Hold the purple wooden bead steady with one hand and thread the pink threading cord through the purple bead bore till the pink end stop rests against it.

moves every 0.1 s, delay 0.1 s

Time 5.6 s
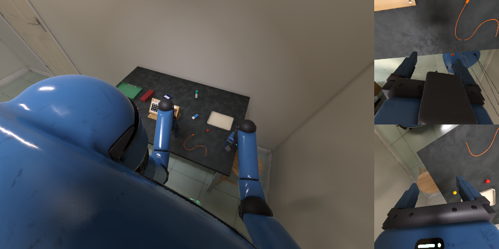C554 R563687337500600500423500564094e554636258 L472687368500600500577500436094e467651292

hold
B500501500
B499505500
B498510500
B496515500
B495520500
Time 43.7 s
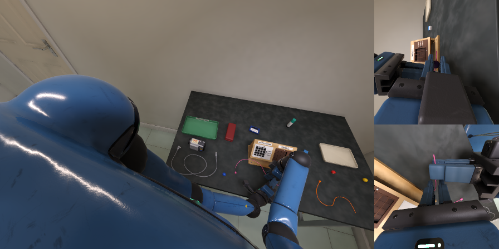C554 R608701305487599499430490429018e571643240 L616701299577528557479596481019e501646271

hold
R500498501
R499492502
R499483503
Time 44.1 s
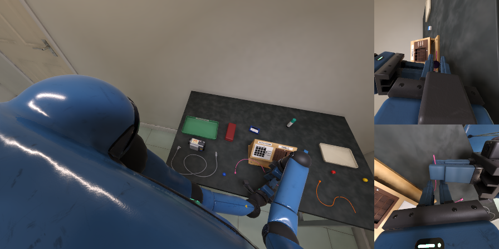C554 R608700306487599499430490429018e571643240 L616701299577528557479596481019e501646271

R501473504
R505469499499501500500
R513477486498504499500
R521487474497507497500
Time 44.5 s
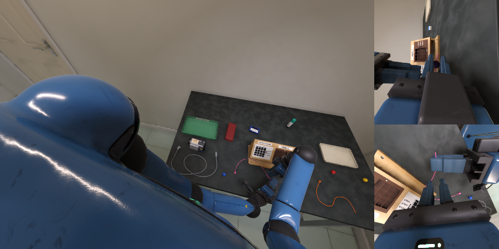C554 R610689305487599498429490430018e573642240 L616701299577528557479596481019e501646271

R524495467496508497500
R523503467496508497500
R514516476497506498500
R506525487498503499500
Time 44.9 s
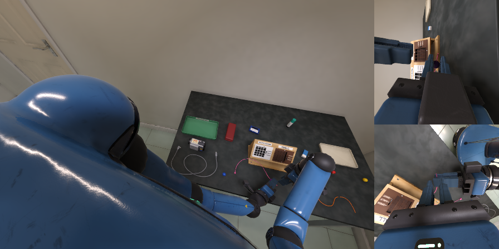C554 R620688292491599495421490439018e573644235 L616701299577528557479596481019e501646272

R500527496
R497523500
R496517502
R497511502
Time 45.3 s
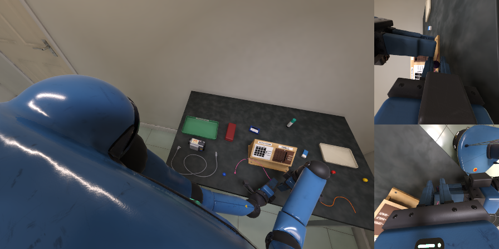C554 R619699290491599493420489441018e572645233 L616701299577528557479596481019e501646271

R498505501
hold
hold
R499500500502500501500
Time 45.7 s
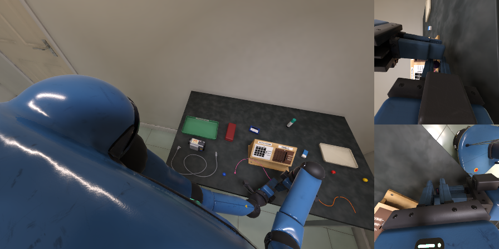C554 R619702291491599493420489441018e572645234 L616701299577528557479596481019e501646271

R499501501504501503500
R499501501507501505500
R499500501508501506500
R499500501507501505500
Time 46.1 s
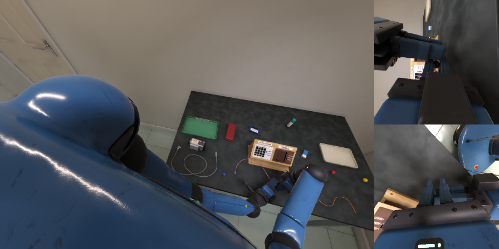C554 R618702291486599501420489441018e573646231 L616701299577528557479596481019e501646271

R499500501505501504500
R499500501
hold
hold
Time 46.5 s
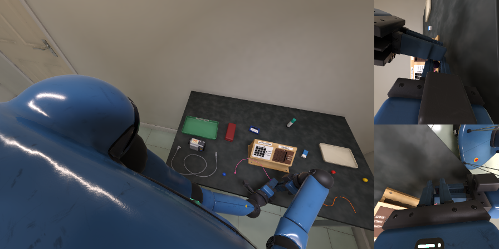C554 R618702291481598507420489441018e573646231 L616701299577528557479596481019e501646271

R500500500501500500489
hold
R500499500500500500500
R500499500
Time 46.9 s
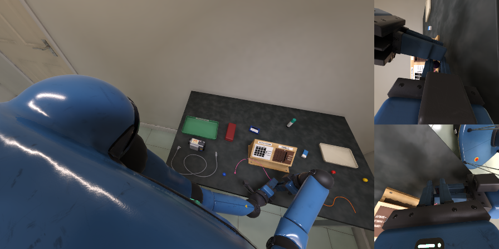C554 R618702291481598508420489441007e573646230 L616701299577528557479596481019e501646271

hold
R499500500500500500495
hold
hold
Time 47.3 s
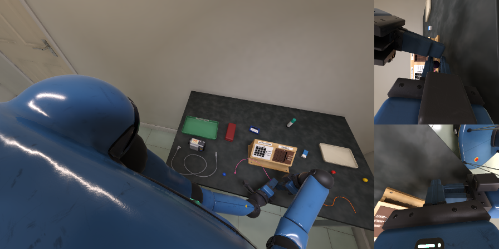C554 R618702292481598508420489441000e573646230 L616701299577528557479596481019e501646271

hold
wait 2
R503500495
R506500491
R509500489
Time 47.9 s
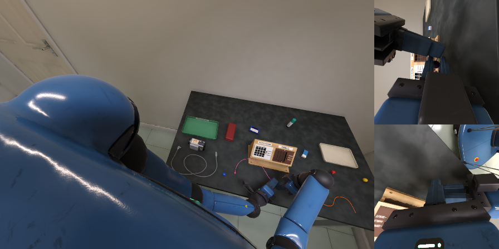C554 R619702290481598508420489441000e573646229 L616701299577528557479596481019e501646271

R511500487499500499500
R515500481499499498500
R519499476499499498500
R522499472499499497500
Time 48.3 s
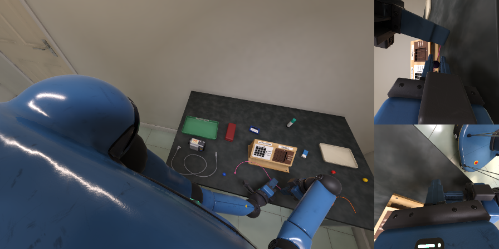C554 R625702283483598507420490440000e574646227 L616701299577528557479596481019e501646271

R523500471499499497500
R525501469498499496500
R528500467498499496500
R528500466498499496500
